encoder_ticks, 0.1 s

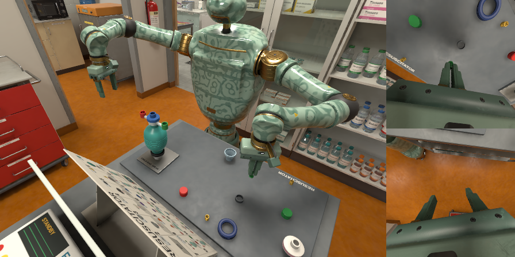R joints 124 42 -111 83 -106 108 -107, 557 -281 237, 0 0 -100, 95 33 0, 70. L joints 79 69 -68 106 123 -117 -75, 464 380 126, 0 0 -100, 51 -86 0, 6. Torso joints 288. Base. Camera 925 489 625, -62 -49 -61, -63 77 2
3460,2531,789,2987,840,3276,832,70,2951,2830,1278,3252,3453,713,1200,6,288,0,0,2048

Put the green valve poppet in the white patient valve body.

3459,2531,790,2987,840,3276,832,70,3020,2751,1252,3250,3508,648,1323,7,288,0,0,2048
